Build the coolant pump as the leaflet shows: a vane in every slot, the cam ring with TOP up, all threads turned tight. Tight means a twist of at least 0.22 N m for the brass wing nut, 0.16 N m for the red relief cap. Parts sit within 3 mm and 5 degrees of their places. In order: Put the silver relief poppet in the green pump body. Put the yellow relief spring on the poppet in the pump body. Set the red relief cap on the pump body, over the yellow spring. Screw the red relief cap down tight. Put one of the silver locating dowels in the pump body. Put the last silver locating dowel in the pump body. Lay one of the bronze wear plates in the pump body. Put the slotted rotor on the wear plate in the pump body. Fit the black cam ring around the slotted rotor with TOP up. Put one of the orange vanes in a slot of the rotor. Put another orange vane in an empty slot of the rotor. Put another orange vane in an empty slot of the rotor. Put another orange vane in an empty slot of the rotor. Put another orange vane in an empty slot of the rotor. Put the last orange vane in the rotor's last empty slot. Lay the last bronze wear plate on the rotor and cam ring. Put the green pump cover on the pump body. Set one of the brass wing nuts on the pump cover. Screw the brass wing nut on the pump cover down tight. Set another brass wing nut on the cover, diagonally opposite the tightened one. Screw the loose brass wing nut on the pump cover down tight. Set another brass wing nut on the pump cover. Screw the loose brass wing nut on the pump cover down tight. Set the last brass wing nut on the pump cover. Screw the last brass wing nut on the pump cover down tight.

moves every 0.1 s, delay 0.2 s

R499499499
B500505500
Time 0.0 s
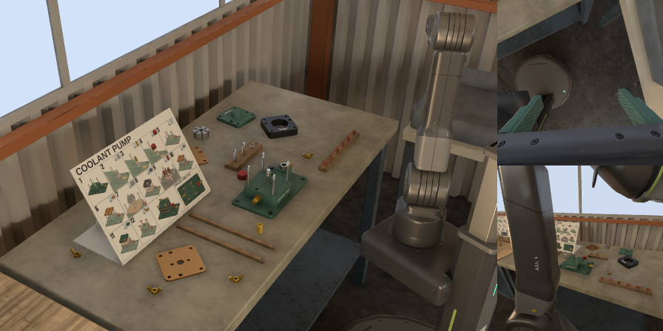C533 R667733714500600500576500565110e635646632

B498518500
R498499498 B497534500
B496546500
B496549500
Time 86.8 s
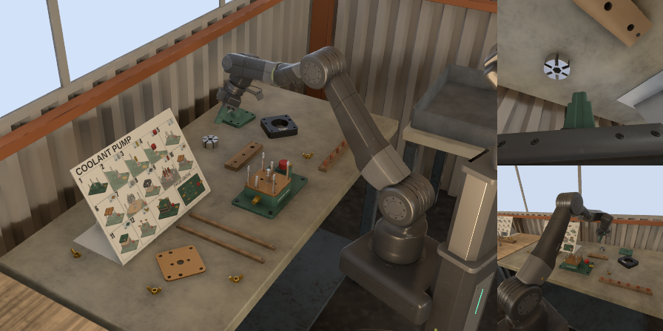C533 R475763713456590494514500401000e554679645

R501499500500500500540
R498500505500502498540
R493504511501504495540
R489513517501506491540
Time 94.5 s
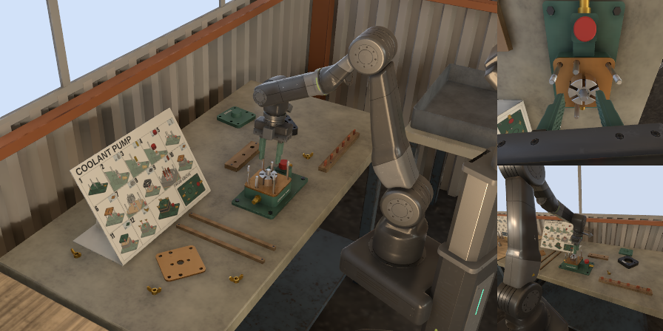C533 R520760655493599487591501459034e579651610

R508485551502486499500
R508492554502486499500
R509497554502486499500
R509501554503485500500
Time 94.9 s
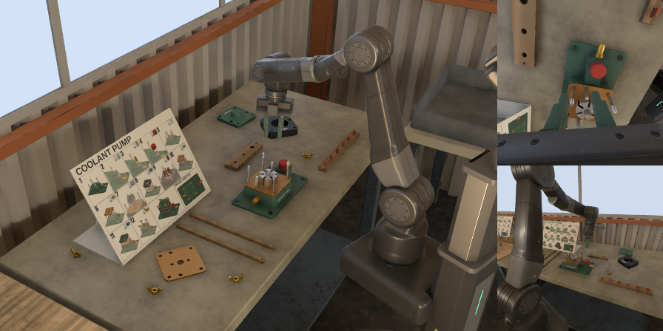C533 R522752676497599488598500479032e578653617

R509503553503485500500
R509506553503486500500
R508509553503486500500
R508512552503486500500
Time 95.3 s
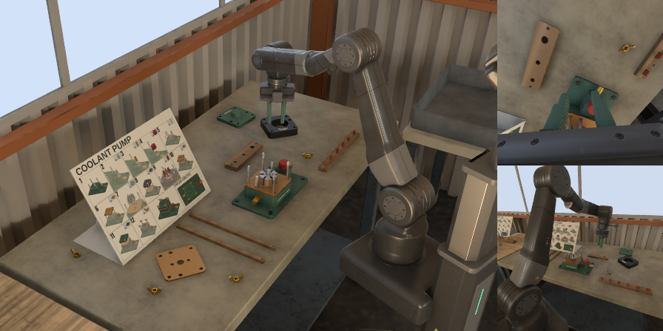C533 R526753699500600491600500501032e573659630

R508514552503486500500
R508516551503486501500
R507519550502486501500
R507522549503486501500
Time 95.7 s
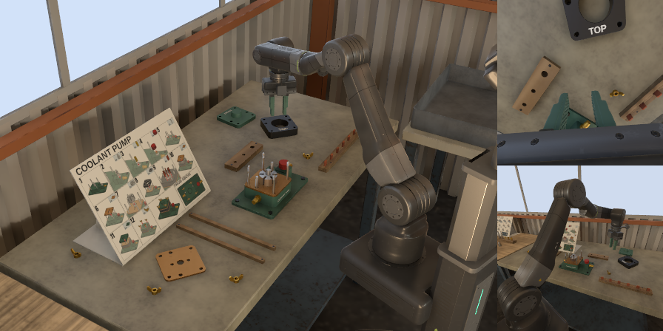C533 R529758722501600494598500522032e569669645

R507525547503486501500
R506528544503486501500
R505531539503487501500
R504528528502490501500
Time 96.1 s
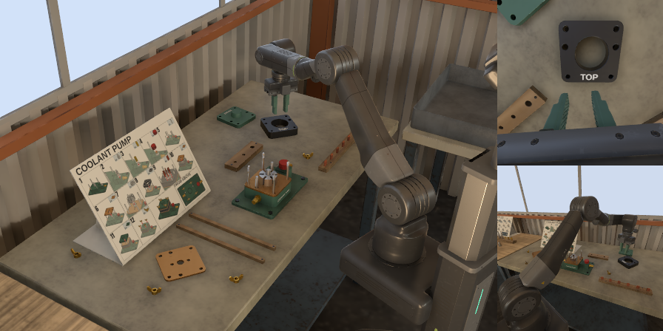C533 R531768743501600497591501542032e566684660

R503522517502493501500
R501512507502496500500
R500503501501498500500
hold
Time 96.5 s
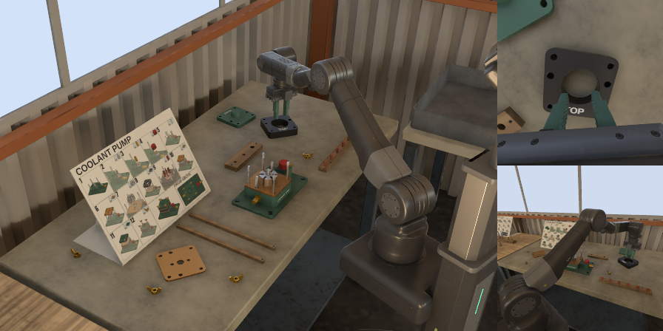C533 R533780755500600500584500554032e565696670

R500499499
R500501499
R499507499
R499513498
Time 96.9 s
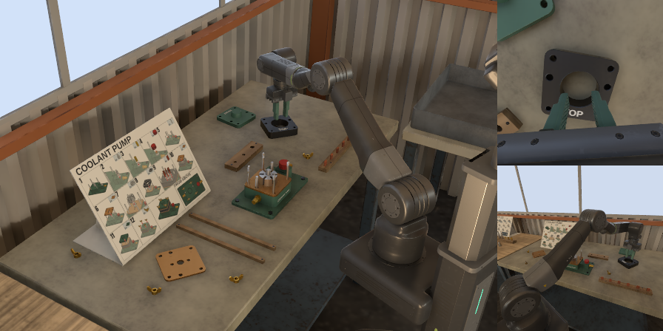C533 R533780755500600500584500555032e565697671

R499514498
R500511499
R500508499
R500507499500500500538
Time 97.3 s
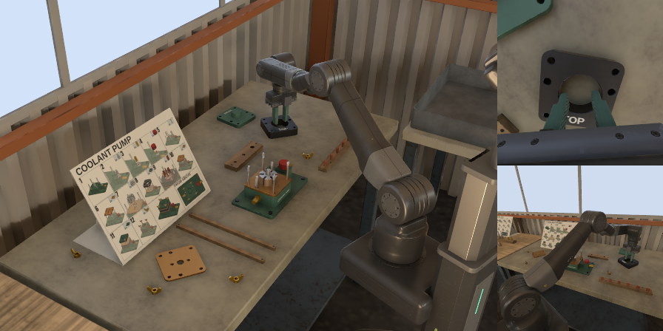C533 R532785755500600500584500555032e564699671

R500504499
hold
hold
hold
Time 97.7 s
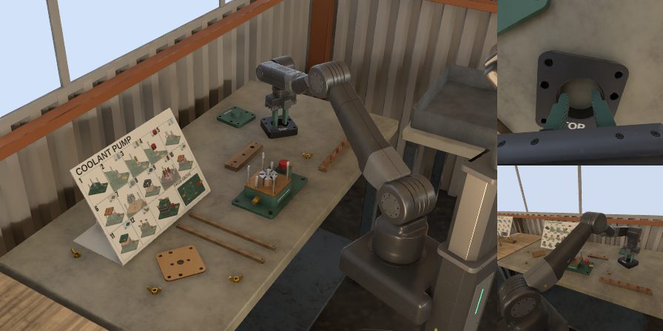C533 R532788755500600500584500555038e563700672

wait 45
R500498499
R500495499
R500492499
R500489499
R500485499
R500482498
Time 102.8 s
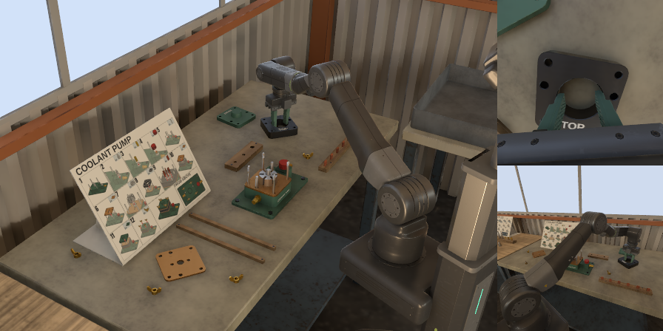C533 R532788755500600500584500555043e564700672

R500481497
R500480495500499500500
R499477492500497500500
R498470485501495501500
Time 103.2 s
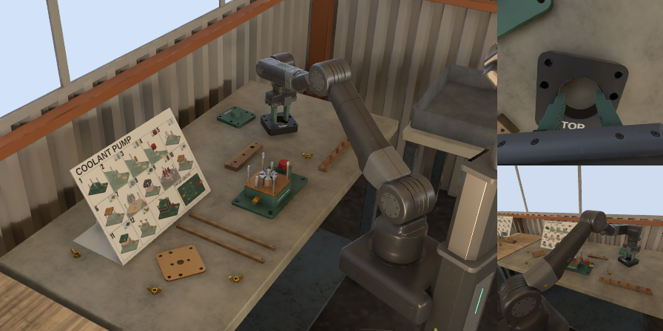C533 R532784754500600500584500555043e564698671

R497465478501494501500
R496461470500493500500
R496463463500492500500
R495466459500492500500
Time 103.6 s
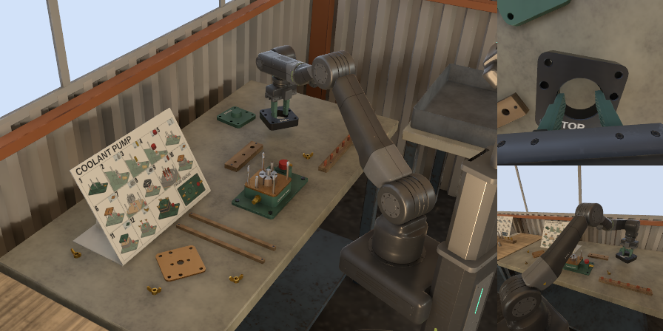C533 R531774748500600500579500561043e565690666

R495469456500492500500
R494473455500491500500
R494475454500491500500
R494477453500492501500
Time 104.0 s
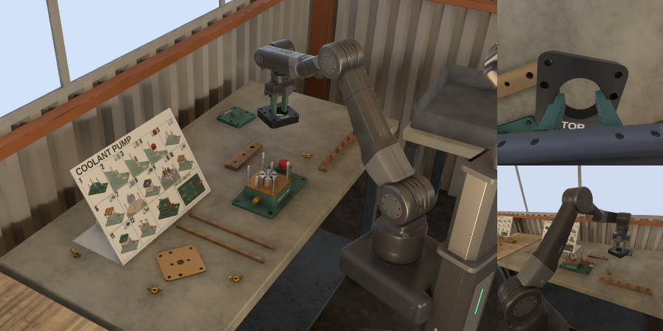C533 R529762730500600500571500570043e568675652

R494479453500492501500
R494482452499492500500
R494483452499491500500
R494484451500491500500
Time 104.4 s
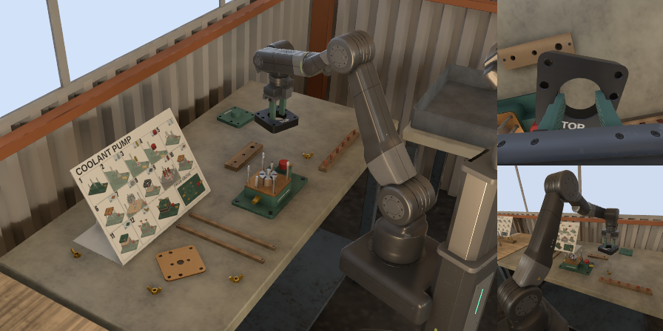C533 R527756710500600501561500579043e571664638

R494485451500492500500
R494487451500492500500
R494489452499492500500
R494490451499491500500
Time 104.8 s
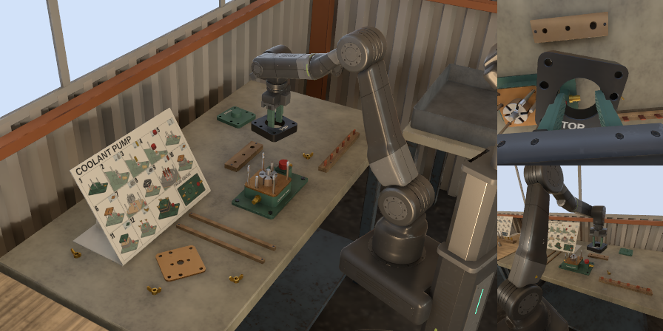C533 R524752690500600501551499586043e576656624

R495491451500491500500
R495493451500492501500
R495495453499492501500
R495498458499493500500
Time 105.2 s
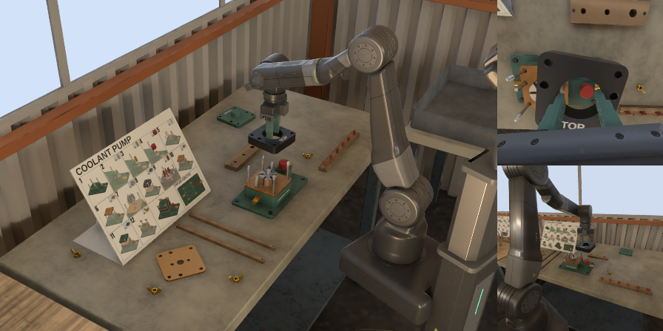C533 R522751669500600501539499592043e581651612

R496500464500494500500
R497501473500495500500
R499500482499497500500
R500498492499498500500
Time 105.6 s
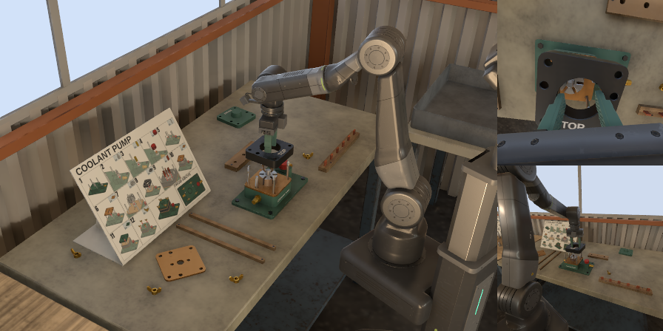C533 R519753652500600501530499595043e584648604

hold
hold
hold
hold
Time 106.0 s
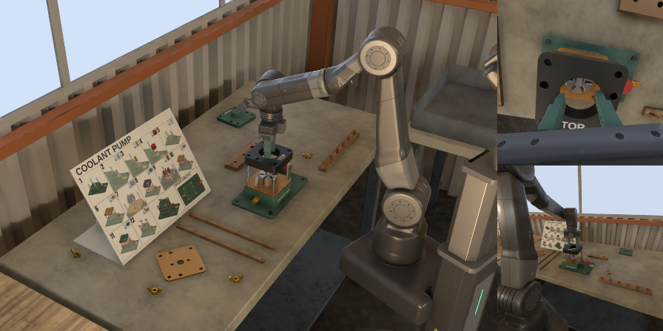C533 R519754649500600500527500596043e584648603

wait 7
R501499500500500501500
R502504500
R502507500
R501507500
R501510499
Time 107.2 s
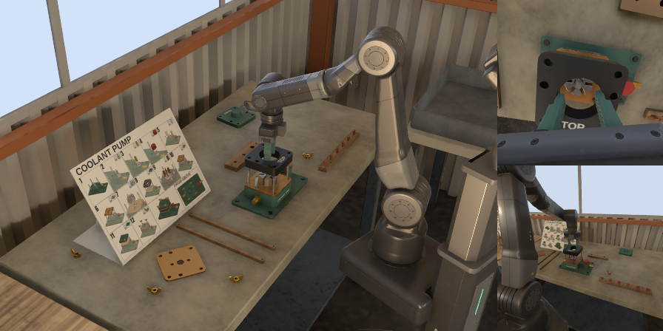C533 R519757649500600500527500596043e583648603

R502513499
R502515499
R501514500
R501511499
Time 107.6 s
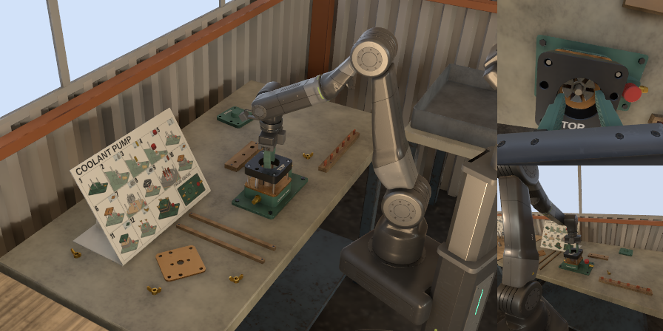C533 R519765649500600500527500596043e580650605

R502506499
R502500500
R501496500
hold
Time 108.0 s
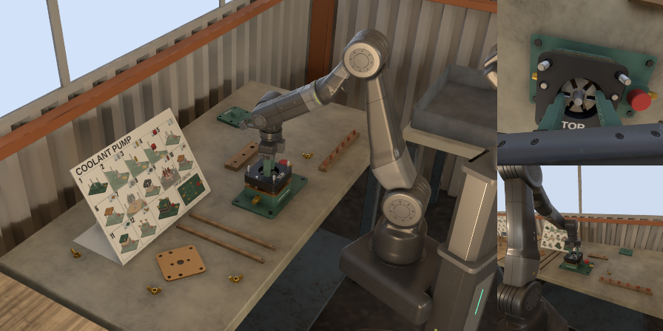C533 R519771649500600500527500596043e575652607

hold
hold
hold
hold
R502488500500500500490
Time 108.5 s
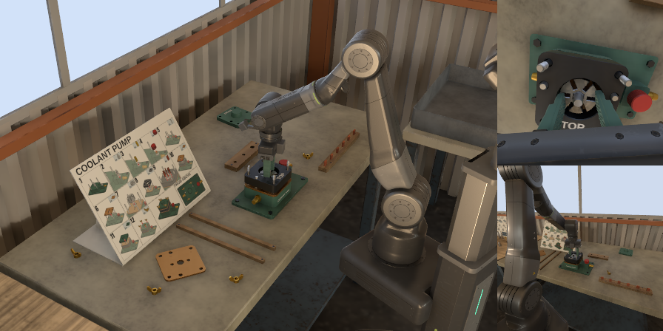C533 R519772649500600500527500596043e575652607

R502478500
R505469503500496501490
R513471508500490500485
R520479514499485500500
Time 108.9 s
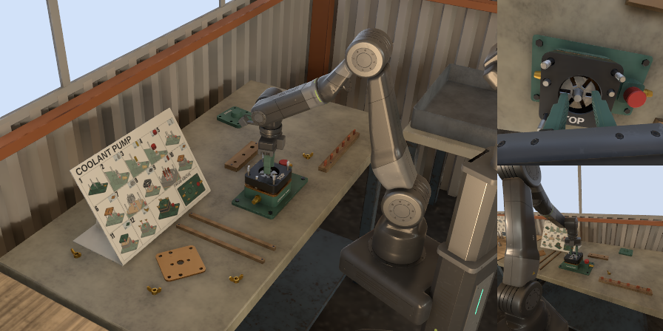C533 R519766649500600500527500596033e577651606

R525484518499482500500
R529488520500481500500
R530492522501481499500
R530496522501482499500
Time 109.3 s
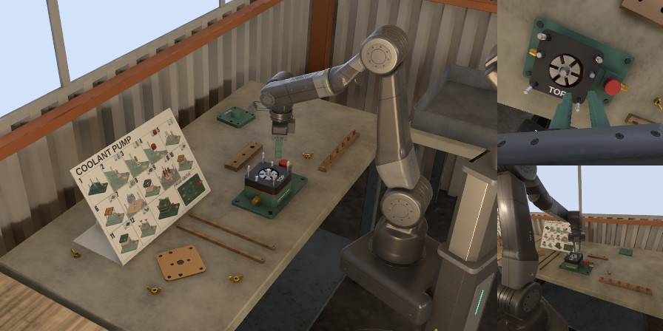C533 R528757656499600499504501600018e586648605

R530499522500482500500
R531502522500481500500
R530504523500481499500
R529506522501482499500
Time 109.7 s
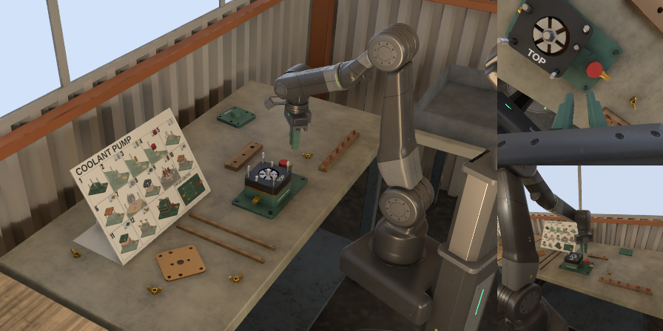C533 R540756665499600499477500597018e591647606

R529508522501482500500
R529511521501481500500
R528514520500481500500
R526517519500481500500
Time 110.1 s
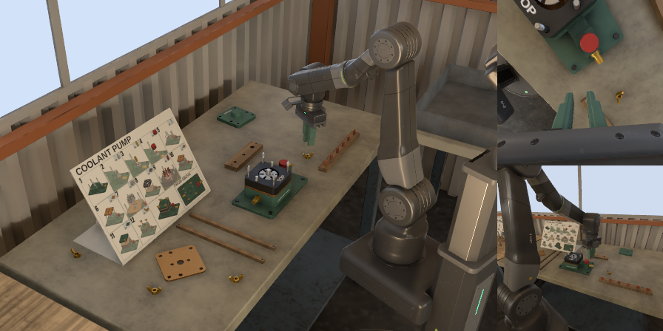C533 R553759675499600500451500587018e593647610

R525520519501482499500
R522523517501482499500
R519527514501482500500
R515526510500483500500
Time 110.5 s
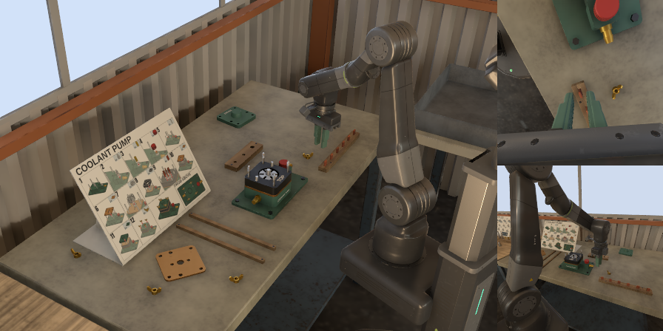C533 R564767684500600500429500570018e592649617

R510521506500487500500
R505514503501492500500
R502506500
hold
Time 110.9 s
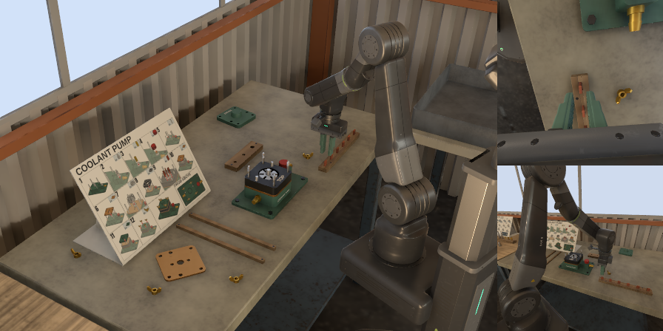C533 R569778688500600499415500553018e590652626

R500499499500500500500
hold
hold
R500508500
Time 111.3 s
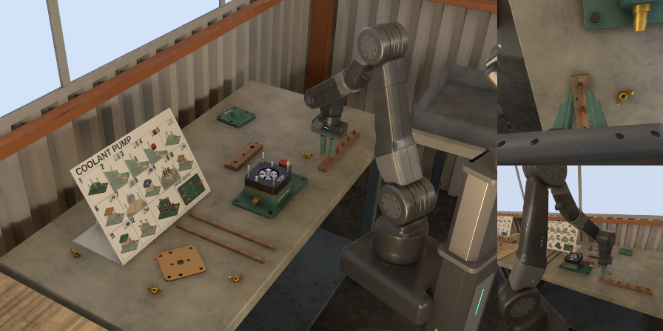C533 R569779688500600500414500551018e589653627

R499516500500499500500
R499517500
R500513499
R501507499
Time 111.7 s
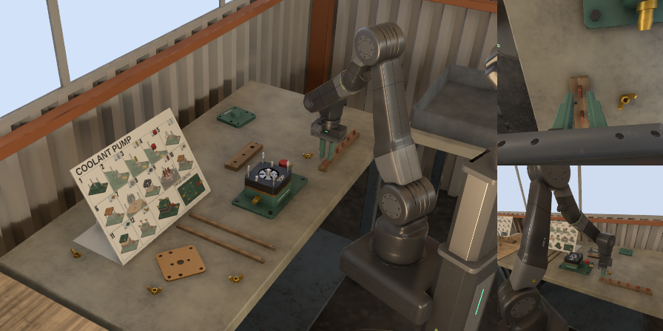C533 R569783688500600500414500551018e587654630

hold
R500500499
R500499499500500500482
hold
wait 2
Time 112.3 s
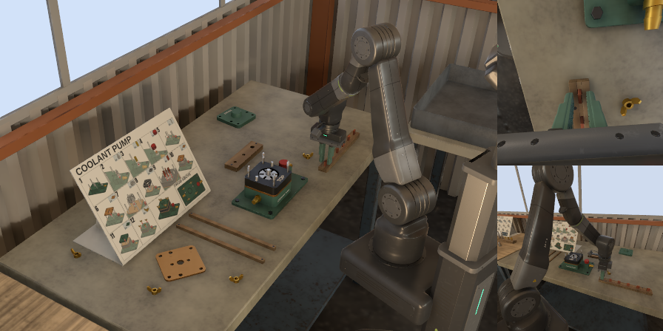C533 R569786688500600500414500551018e586656632

hold
hold
R500498499
R500490499
R499480499
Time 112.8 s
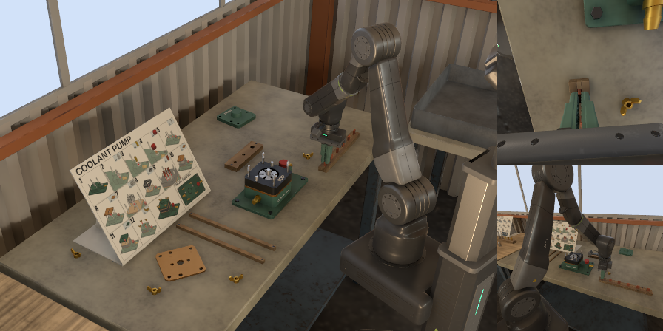C533 R569786688500600500414500551004e586656632

R495472495
R489469490
R479469483
R471471478
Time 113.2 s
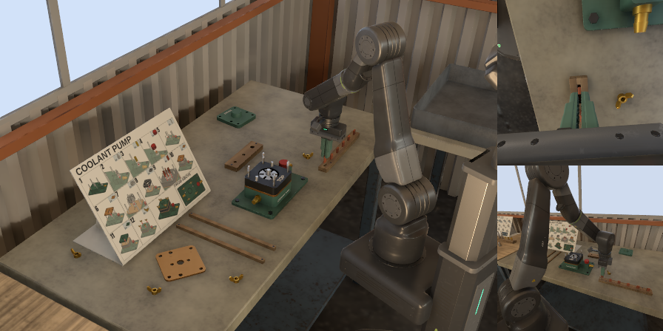C533 R568779688500600500414500551004e588653627

R465475474
R463480472
R462485471
R461488471
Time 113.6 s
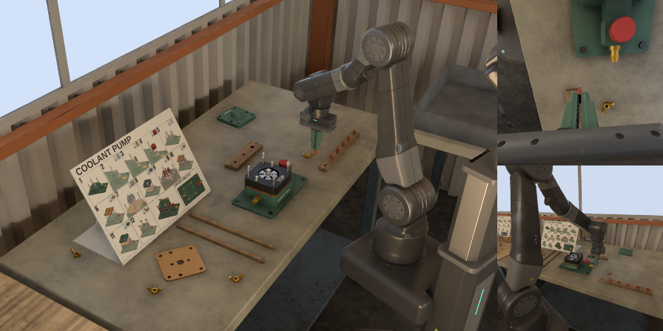C533 R556766679500600500414500551004e590649616

R460491471500501501500
R461493470
R461496470
R463500472
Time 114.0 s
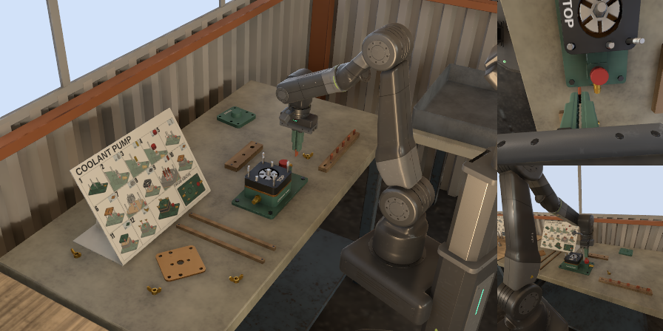C533 R540761667500600500414500551004e588648609

R471504478
R480505485
R490503493
hold
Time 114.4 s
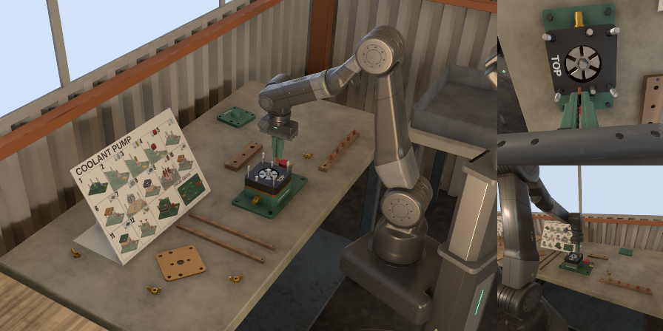C533 R524761655500600500414500551004e583649606

hold
hold
R501500499
hold
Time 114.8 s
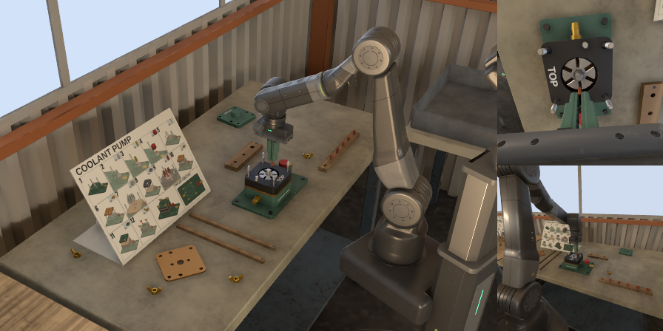C533 R522762653500600500414500551004e581650606

hold
R501500500
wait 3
R500507500
R500514501500500499500
R501515501
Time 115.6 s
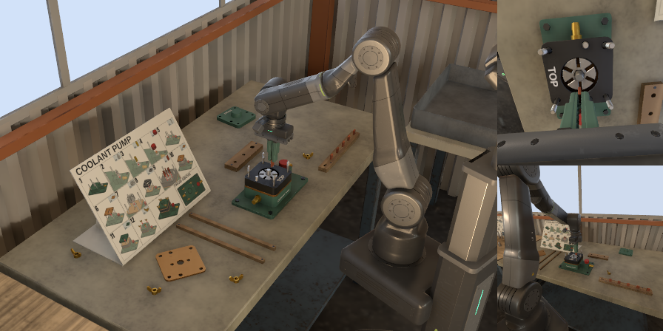C533 R522762653500600500414500551004e581650606

R501513501
R501513500
R501513500
R501508499
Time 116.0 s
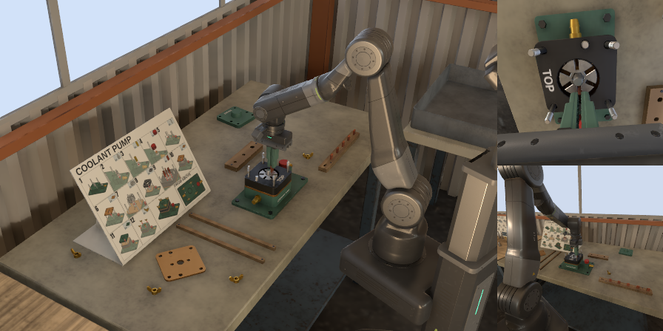C533 R522769654501600500414501551004e577651608

hold
hold
hold
hold
hold
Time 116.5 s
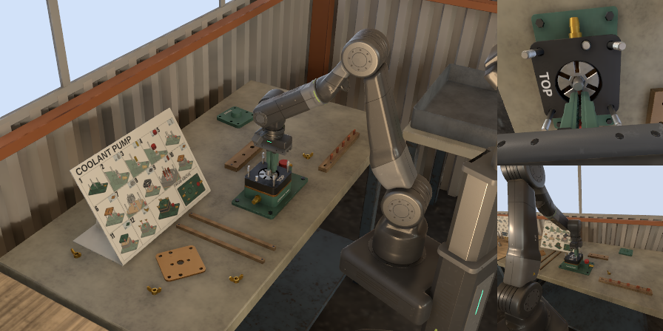C533 R522772654501600500414500551004e575652609

R501499501
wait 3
R500499500500499500510
hold
hold
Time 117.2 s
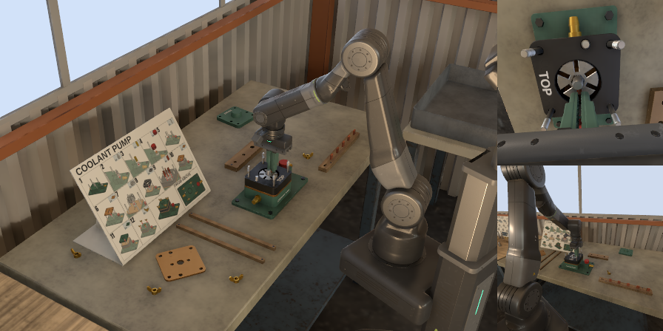C533 R522772654501600500414501551004e575652609

R501499499
hold
hold
R501494500
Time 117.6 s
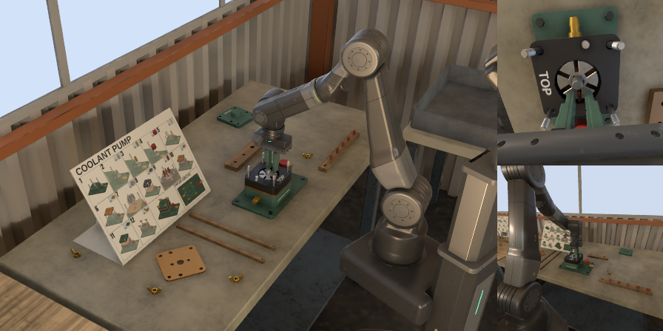C533 R522771654501600500414501551014e575652609

R502484501
R508475506500501500504
R519472514
R529475523
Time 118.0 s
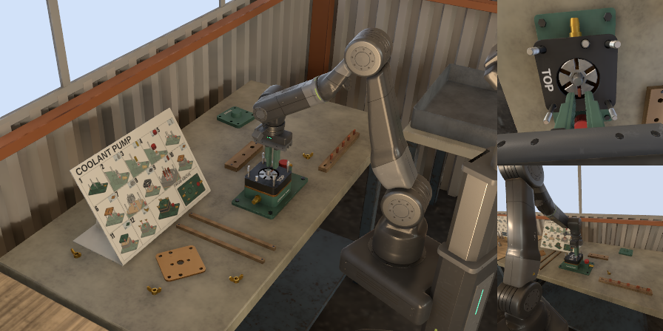C533 R522767654501600500414501551014e577651608

R536482528
R539489531
R540495532500500500500
R540499532
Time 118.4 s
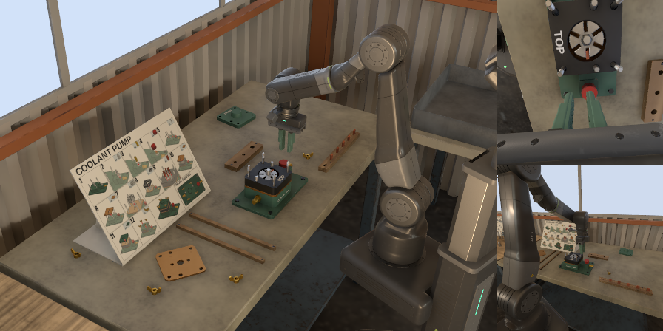C533 R535758665500600500414500551018e586648608

R540503532
R539507532
R538511532501500500500
R538515531
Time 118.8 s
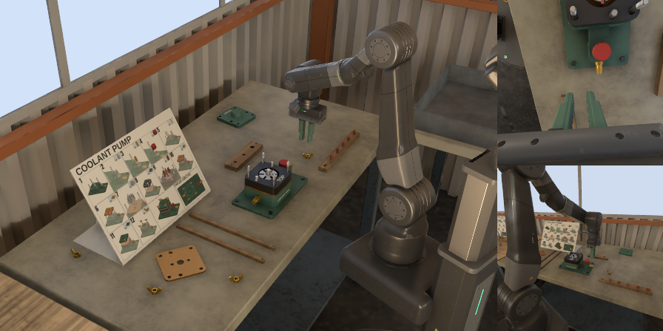C533 R551758679500600499414500551018e591648612

R537519529
R533525527
R529531524
R523531518
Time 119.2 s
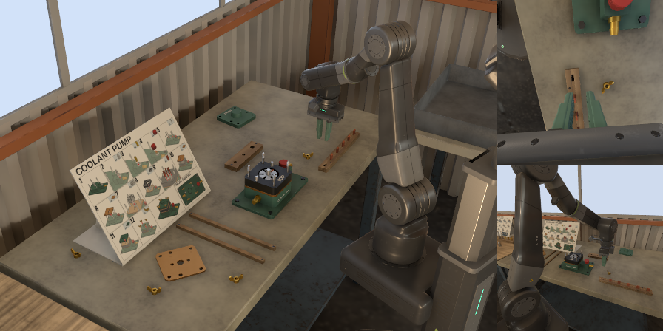C533 R567765692499600500414500551018e592650621

R515526511
R507517505
R502507501
hold
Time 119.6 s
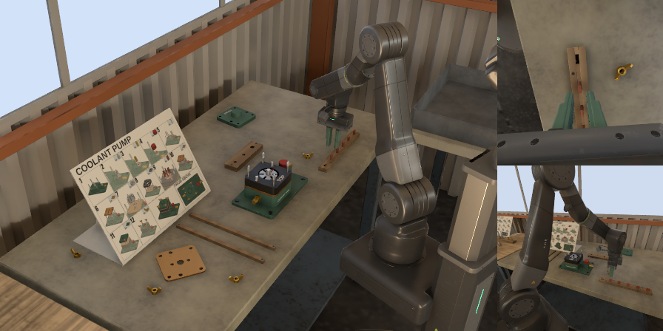C533 R575777699500600500414500551018e591655633

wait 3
R500500499
hold
hold
R500499498
hold
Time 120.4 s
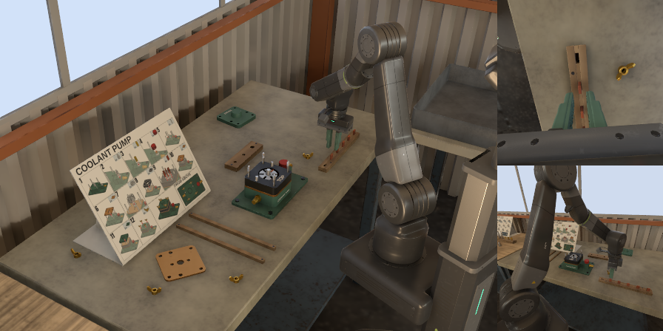C533 R575779699500600500414500551018e590656634

hold
R500508499
R500516500500499500500
R500518500
